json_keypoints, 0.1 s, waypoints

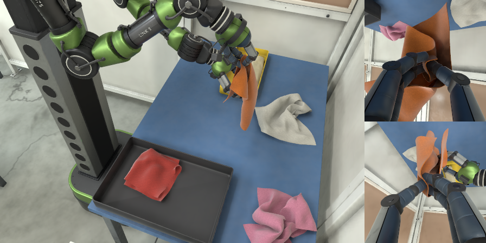R 597 -48 398, 30 36 -89, -94 26 -21, 0, tips 0 -5 145, 12 3 147, -12 5 148. L 597 51 192, 76 -43 -49, 50 86 2, 0, tips 0 7 146, 12 -3 146, -12 -4 148. Base. Camera 682 -713 892, -24 61 -75, 93 37 0
{"right": {"points": [561.4, -90.8, 503.9, 606.7, -50.7, 399.7, 587.9, -45.5, 395.5], "thumb": [0.0, -5.4, 145.2], "index": [11.5, 2.6, 147.3], "middle": [-11.5, 4.5, 147.8]}, "left": {"points": [506.7, 102.4, 251.5, 602.5, 59.4, 192.6, 592.4, 42.1, 192.2], "thumb": [0.0, 6.8, 145.9], "index": [11.5, -3.4, 146.0], "middle": [-11.5, -3.6, 147.5]}, "base": [0.0, 0.0, 0.000]}

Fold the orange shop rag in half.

{"right": {"points": [548.9, -102.0, 474.5, 602.8, -62.4, 374.2, 583.8, -55.5, 369.0], "thumb": [0.0, 17.3, 132.2], "index": [11.5, -15.7, 137.3], "middle": [-11.5, -15.8, 137.1]}, "left": {"points": [515.8, 128.6, 292.1, 599.7, 82.0, 219.4, 588.0, 65.8, 219.0], "thumb": [0.0, -17.1, 132.5], "index": [11.5, 12.5, 137.9], "middle": [-11.5, 16.0, 137.0]}, "base": [-0.1, -0.2, 0.000]}
